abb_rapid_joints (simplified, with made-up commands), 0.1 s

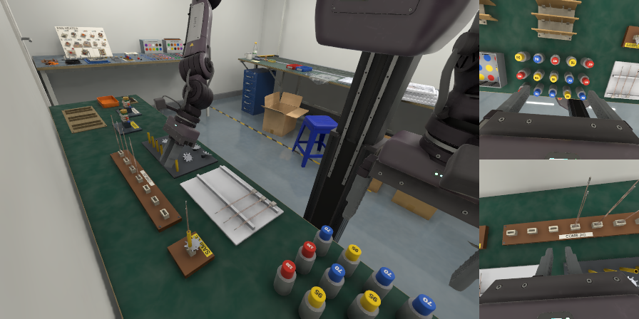R joints 65 65 -115 105 -11 -36 -72, 474 -289 73, 55 0 -84, -1 -100 -1, 23. L joints 100 56 -116 116 -72 -3 149, 405 238 217, 0 0 -100, 0 -100 0, 110. Torso joints 874. Base. Camera 673 229 430, -57 -61 -54, -75 65 6
T_ROB_R: MoveAbsJ [65.3,64.8,-115.1,105.1,-11.1,-35.8,-72.1], v10, fine, tool0;
T_ROB_R: g_MoveTo 23.1;
T_ROB_L: MoveAbsJ [99.7,56.2,-115.8,116.4,-71.7,-2.9,148.5], v10, fine, tool0;
T_ROB_L: g_MoveTo 110.0;
Set_torso [874.4];
Set_base [0.0,0.0,0.0];

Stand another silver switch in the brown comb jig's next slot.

T_ROB_R: MoveAbsJ [70.8,58.6,-110.4,106.6,-40.8,-31.6,-52.0], v300, fine, tool0;
T_ROB_L: MoveAbsJ [99.9,56.2,-115.7,116.4,-71.8,-2.7,148.6], v20, fine, tool0;
Set_torso [873.2];
Set_base [0.0,0.1,0.0];
